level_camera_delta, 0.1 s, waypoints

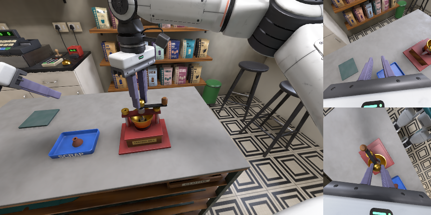R -73 252 346, 0 100 0, -54 0 -84, 27. L -384 235 370, 15 79 60, 97 0 -25, 32. Base. Camera 435, 0 63 78, 100 0 0

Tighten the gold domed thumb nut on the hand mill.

R499501501500533500473 L500500500500500499500 B499500500
